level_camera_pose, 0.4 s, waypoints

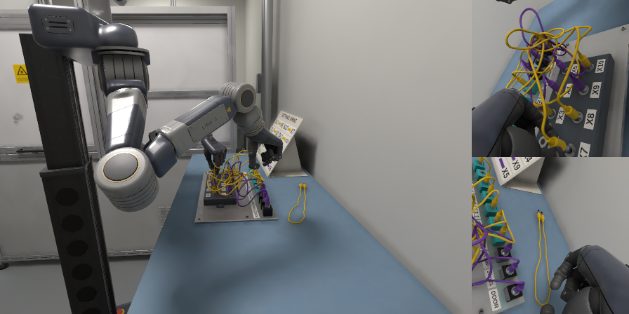R 71 230 712, 0 100 0, 69 0 72, 10, tips 18 29 106, 18 65 108, 6 44 74, -10 40 66, -21 39 59. L -90 327 999, 6 100 -3, -71 7 71, 1, tips 14 -36 124, 16 -58 126, 6 -45 62, -10 -42 56, -22 -42 51. Base. Camera 405, 0 26 96, 100 1 0
R518558428500600500569500572010t500500500i500500500m500500500r500500500l500500500 L478582500506600497429507571001t500500500i500500500m500500500r500500500l500500500 B500500500

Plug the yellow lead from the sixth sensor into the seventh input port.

Rm499500500 L478583500506600497430506571001t504473488i505527488r500500501
